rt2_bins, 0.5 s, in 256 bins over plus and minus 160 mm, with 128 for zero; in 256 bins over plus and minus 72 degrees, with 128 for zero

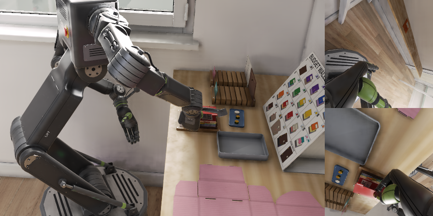R 322 -353 856, 61 77 -21, -22 -9 -97, 0, tips 16 39 125, 17 50 125, 6 45 63, -10 43 56, -22 41 51. L 175 -23 607, -40 -91 -8, -52 16 84, 96, tips 15 12 123, 21 -106 124, 4 -106 125, -13 -107 122, -28 -104 102. Base. Camera -338 -1427 1616, 37 78 -51, 91 -41 3

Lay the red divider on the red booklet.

0 134 140 125 130 126 128 255 128 128 128 128 128 128 128 128 128 128 128 128 128 128 128 128 128 128 128 128 128 0 128 128 128 128 128 128 128 128 128 128 128 128 128 128 128 128 128 128
